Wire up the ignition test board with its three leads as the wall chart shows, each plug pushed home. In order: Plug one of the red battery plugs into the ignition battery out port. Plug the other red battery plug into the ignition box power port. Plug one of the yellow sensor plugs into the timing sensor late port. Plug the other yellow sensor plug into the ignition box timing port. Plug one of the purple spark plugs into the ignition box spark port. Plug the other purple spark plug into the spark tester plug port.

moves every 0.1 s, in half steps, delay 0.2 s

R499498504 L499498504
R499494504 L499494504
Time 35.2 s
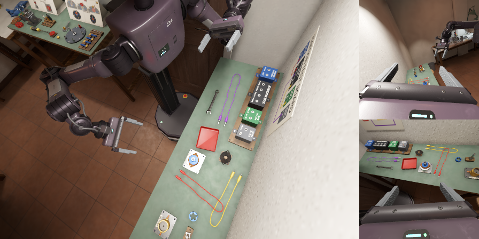C566 R432660296568573495483509402110e342628358 L512613360448507415425543550110e541676446

R500484502e500484498 L499484504e500486500
R500470502e500468498 L501470504e498472501
R499456504e500460498 L501458504e500460500
R501448504e501458496 L499450504e507452496
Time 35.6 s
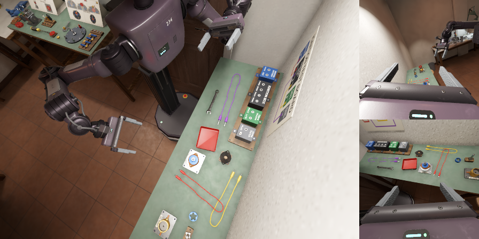C566 R432657295568573496483509402110e342624358 L512610360448507415425543550110e541672446

R501452504e501458496 L499452504e505454497
R499456504e501458496 L499456504e500458500
R500454502e500458498 L499456504e500458500
R500456502e500458498 L499458504e500460500
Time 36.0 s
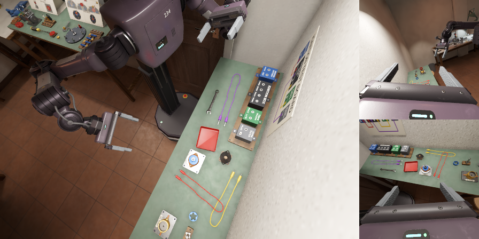C566 R432646296568573496483509402110e342615358 L512599360448507415425543550110e542662445

R501462504e500460498 L499462504e498462501
R501460504e500458498 L501460504e498460500
R499458504e500458498 L501458504e500460500
R499458504e500460498 L499458504e500460500
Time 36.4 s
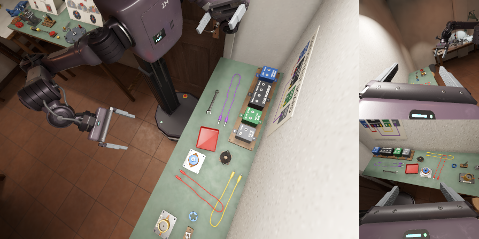C566 R432637296568573496483509402110e342606358 L512590360448507415425543550110e542653445

R499466504e500460500 L499466504e495466503
R500478502e500468500 L499480504e490478506
L499492504
hold
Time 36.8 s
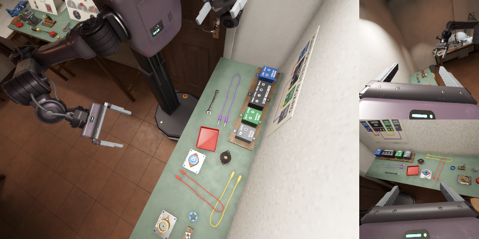C566 R432630296568573496484509402110e342597358 L512583360448507415425543550110e541645446

hold
hold
hold
B501499500
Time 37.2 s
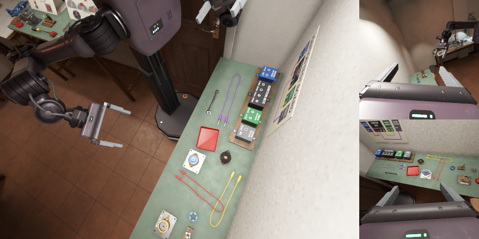C566 R432630295568573496483509402110e342597358 L512583360448507415425543550110e541645446

B503493499
B507485497
B512476495
R496504493 B516468493
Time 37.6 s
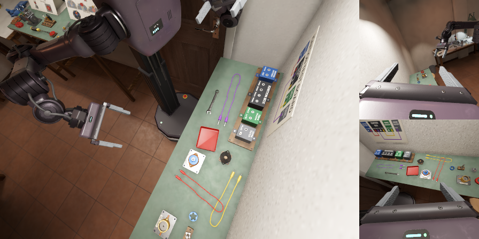C566 R431629294568573495483509402110e341597355 L511583358448507415425543550110e540645442

B519460492
B522454491
B524450490
B525447489
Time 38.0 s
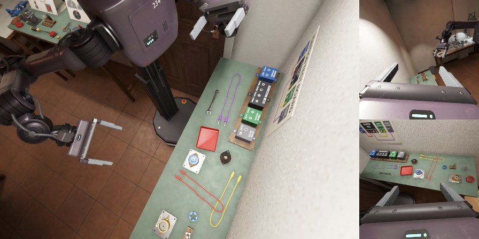C566 R423630275568573494481509402110e334597339 L505583337446507416426543552110e536645421

B526445488
B527445488
B527446488
B525448489
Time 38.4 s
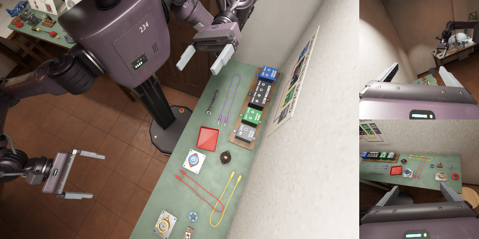C566 R410630249567573491477509403110e324597318 L494583308443507418428543554110e528645392

B523451490
B521456491
B518462492
B515470494
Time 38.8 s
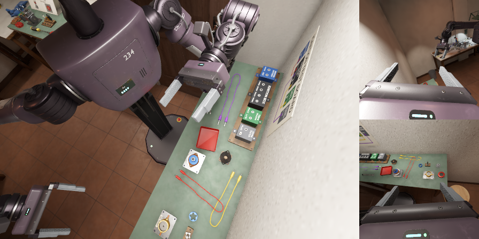C566 R398630226567573489474510404110e315597298 L483583282440507420430543557110e521645366

B511478496
B507486497
hold
hold
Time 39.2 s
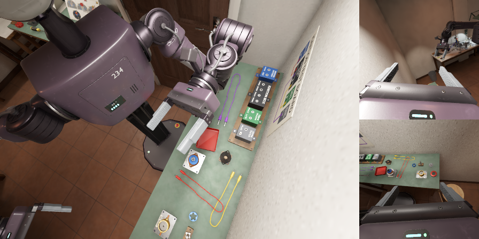C566 R392630216567573488473510404110e310597289 L478583271439507421431543558110e517645354

hold
hold
hold
hold
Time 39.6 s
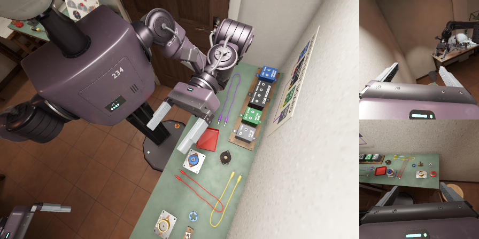C566 R392629217567573488473509404110e310597289 L479583272439507421430543557110e517645354

R503506503504500501500 L498510500508500502460e506496510
R510510509508502502500 L497522503515500506460e513492522
R521520515512504503500 L495540505528500511460e526482537
R530532520519506505500 L493560503542498514500e536470548
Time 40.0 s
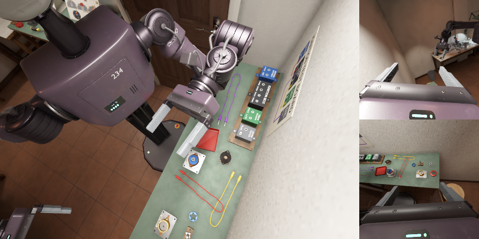C566 R393631216566574490472512405110e310597287 L478586271439511422430538560110e518644356

R536542521525510506500 L492582498554494517460e543458553
R538550521529512509500 L489598493561492519460e546450550
R535552525530512511500 L489604493564490517460e543444537
R533550526530512513500 L491608494564486517460e536444521
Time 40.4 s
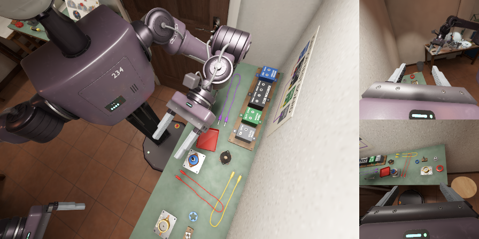C566 R400641221562578500465528411110e310596279 L476603270439533428425503566070e527636367

R530548528530512513500 L493612494564480515460e532448505
R530548530529512515500 L493614494563478513466e526452486
R527548533529514517500 L495616495563476513500e522452474
R523548532526514519500 L495618495561474510500e521452464
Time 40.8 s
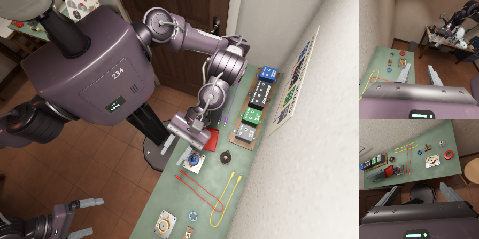C566 R407652226554583513453543423110e313593266 L474628267442558442419465547030e534624368

R521546534526514521500 L497618493560472506500e514462450
R520546536527514523500 L497620493559470504500e503478437
R518546537525514526500 L497620493557468501500e496484431
R518548537524516528500 L497618495555466501500e491486426
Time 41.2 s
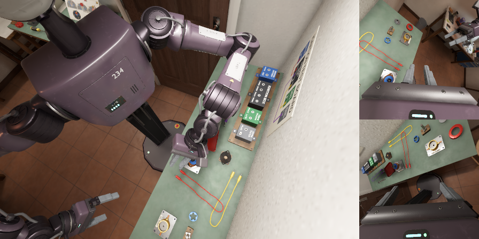C566 R413663233543586526438549439110e319592253 L474655265448577462416447507025e537616358

R517548539524516530500 L499616496554464496500e484484418
R517550543521516534500 L499616496555464494500e474490412
R518554545520518538500 L499614496553462492500e463490405
R518558545519518541500 L498610500552462490500e453492403
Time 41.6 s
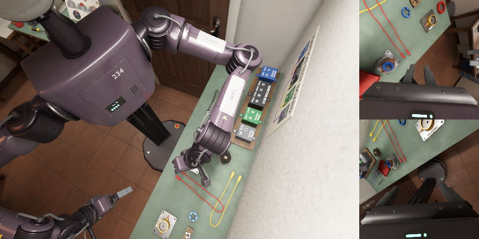C566 R416675241526589538420542456110e331592238 L474681263456589485419454463025e533614340

R518556545515518543500 L500594500548464487500e445496409
R519554541510516544500 L499576504544468488500e440494416
R518546537507514539500 L498554508534474487500e446490432
R517538531503510530500 L500534508525480489500e455492448
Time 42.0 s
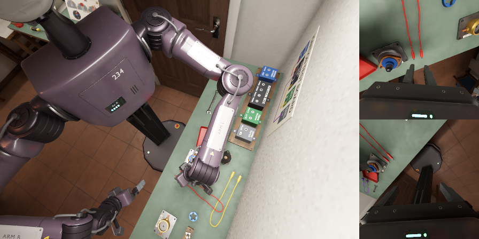C566 R420688250502588547406517472110e352595223 L473703262465593510432481429025e522612321

R511526521501506521500 L498520508516486493500e467498465
R507514514501504513500 L497508505509492496500e476502478
R502506509499502506500
L499500504
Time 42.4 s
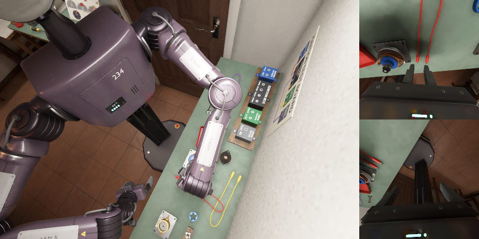C566 R423694254489586549403501477110e365599218 L473709263468593519440496420025e515612313

R500498502500500500500
hold
hold
hold
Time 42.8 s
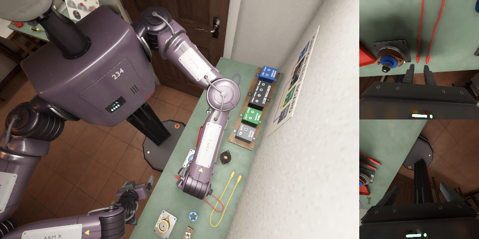C566 R423694255489586549403500477110e366599218 L473709263469593519440496420025e515612313

hold
R501498504 L499498506
L500496508
hold
R499498504
R499498504
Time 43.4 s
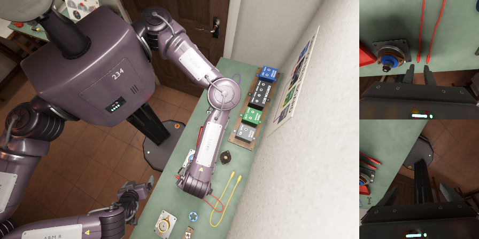C566 R424694255489587549403500477110e366599218 L473708263469593519440496420025e516612314

hold
L499502504
L497510505
L494520509
L489534512
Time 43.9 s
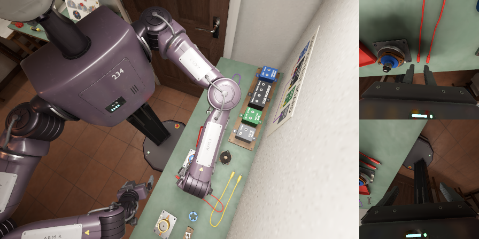C566 R423694255489586549403500477110e366599218 L473710263469593519440496420025e515612313

L487542513
L489542512500500500500
L491538510
L495532505
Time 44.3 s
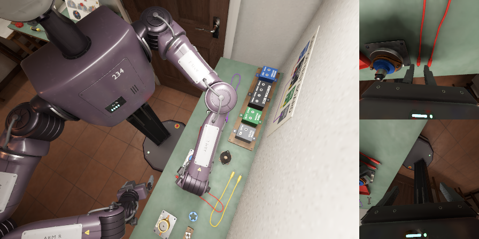C566 R423694255489586549403500477110e366599218 L470718265469593520440496420025e513617313

L499522504
L499514504
L499508504
hold
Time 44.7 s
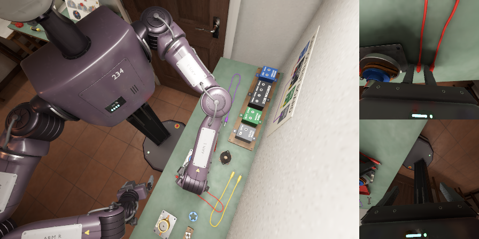C566 R423694255489586549403500477110e366599218 L470724266469593520440497420025e510620313

hold
L499500504500500500475
hold
hold
hold
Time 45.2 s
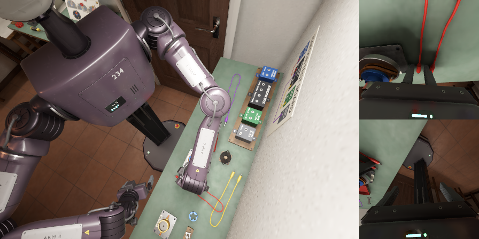C566 R423694255489586549403500477110e366599218 L470724266469593520440497420025e510620312

L497498503
hold
hold
hold
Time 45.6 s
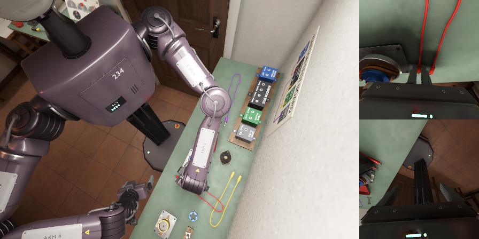C566 R423694255489586549403500477110e366599218 L470724266469593520440497420010e510620313

hold
hold
R501498504500500500460 L501488504
R499498504500500500460 L503474505
R499500504500500500460 L513456513500498500500
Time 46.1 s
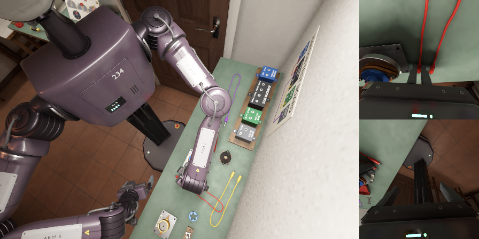C566 R423694255489586549403500478110e366599218 L470723266469593520440497420010e511620313

R501504502 L527442525501492502500
R518522502499492496500 L547438538502476509500
R536544502498480491460 L560446551503460513500
R561560504499468487460 L564458552505458514500
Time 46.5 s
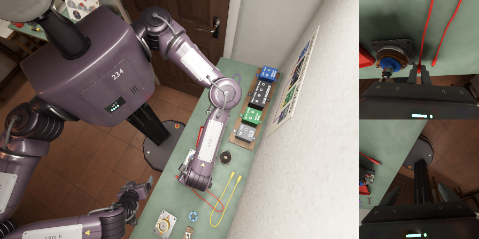C566 R425697255489587549403501475087e368600218 L475712270465592517447496415010e522615321

R582564503497460485460 L562468550505464514500
R594550504496452483460 L566474559510466511500
R600526511493448484500 L584466578519466508500
R485488513499510504500 L502496511498500501500 B500500500
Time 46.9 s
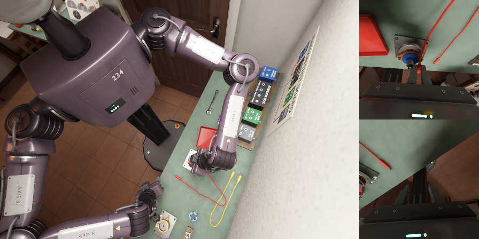C566 R440710253484588544415511448036e390607217 L484705275452587504474490404010e533615341

hold
hold
hold
hold
